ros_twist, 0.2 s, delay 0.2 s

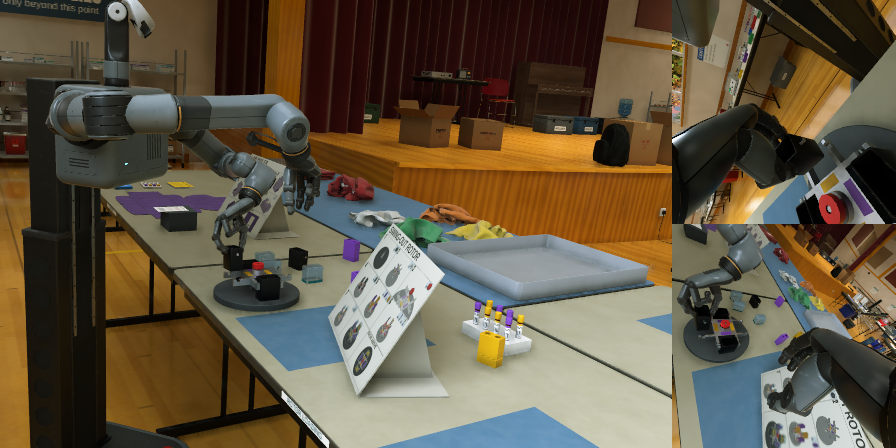R 591 -85 1122, 0 0 -100, 9 100 0, 45, tips 17 16 123, 26 78 124, 6 78 124, -13 40 66. L 356 81 946, 32 -31 -89, 69 72 0, 29, tips 16 -25 123, 26 -71 124, 6 -71 125, -14 -43 56. Base. Camera 1076 -1466 1425, -26 94 -23, 95 29 8

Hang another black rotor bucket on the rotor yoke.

right_twist: {linear: {x: 0.000, y: 0.000, z: 0.000}, angular: {x: 0.00, y: 0.00, z: 0.00}}
right_gripper: {position: 0.045}
right_thumb: {thumb_x: 0.000, thumb_y: 0.000, thumb_z: 0.000}
right_index: {index_x: 0.000, index_y: 0.000, index_z: 0.000}
right_middle: {middle_x: 0.000, middle_y: 0.000, middle_z: 0.000}
right_ring: {ring_x: 0.000, ring_y: 0.000, ring_z: 0.000}
left_twist: {linear: {x: 0.000, y: 0.000, z: -0.002}, angular: {x: 0.00, y: 0.00, z: 0.00}}
left_gripper: {position: 0.014}
left_thumb: {thumb_x: 0.000, thumb_y: 0.000, thumb_z: 0.000}
left_index: {index_x: 0.000, index_y: 0.000, index_z: 0.000}
left_middle: {middle_x: 0.000, middle_y: 0.000, middle_z: 0.000}
left_ring: {ring_x: 0.000, ring_y: 0.000, ring_z: 0.000}
cmd_vel: {linear: {x: 0.000, y: 0.000}, angular: {z: 0.00}}
